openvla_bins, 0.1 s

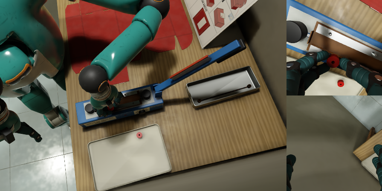R -335 147 545, -19 70 69, 54 -51 67, 126, tips 0 -75 146, 12 74 147, -12 74 147. L -114 41 768, 5 35 94, 81 -56 17, 16, tips 0 17 145, 12 -17 147, -12 -14 147. Base. Camera 829, -5 -34 -94

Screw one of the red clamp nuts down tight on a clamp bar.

128 128 128 128 128 128 255 128 128 128 128 128 128 128 128 128 128 128 128 129 139 158 0 128 125 127 128 129 127 128 130 127 128 128 128
